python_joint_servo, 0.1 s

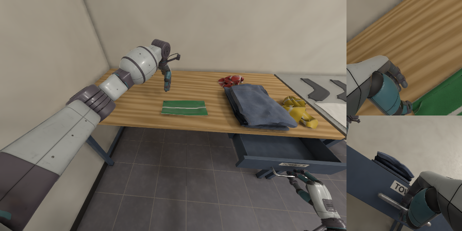R joints -17 40 22 107 34 25 12, 484 -572 697, 82 0 -57, 57 0 82, 2, tips 21 45 152, 29 67 154, 5 68 154. L joints 104 17 -56 56 54 -93 29, 936 113 887, -43 0 -90, -90 0 43, 35, tips 22 -31 153, 30 -86 154, 6 -86 154. Torso joints 373. Base. Head 5 45. Camera 237 6 1325, 70 6 -71, 9 -100 0
right.servo_j([-0.296, 0.704, 0.379, 1.863, 0.590, 0.431, 0.211])
right.gripper.move(0.002)
right.move_thumb(0.021, 0.045, 0.152)
right.move_index(0.029, 0.067, 0.154)
right.move_middle(0.005, 0.068, 0.154)
left.servo_j([1.820, 0.302, -0.972, 0.976, 0.940, -1.619, 0.511])
left.gripper.move(0.035)
left.move_thumb(0.022, -0.031, 0.153)
left.move_index(0.030, -0.086, 0.154)
left.move_middle(0.006, -0.086, 0.154)
torso.move(0.373)
base.move(0.000, 0.000, 0.000)
head.move(0.087, 0.785)

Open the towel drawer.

right.servo_j([-0.350, 0.691, 0.403, 1.884, 0.585, 0.457, 0.217])
right.gripper.move(0.000)
right.move_thumb(0.025, 0.071, 0.142)
right.move_index(0.029, 0.050, 0.146)
right.move_middle(0.006, 0.060, 0.149)
left.servo_j([1.819, 0.305, -0.972, 0.981, 0.940, -1.620, 0.512])
left.gripper.move(0.036)
left.move_thumb(0.022, -0.030, 0.154)
left.move_index(0.030, -0.086, 0.155)
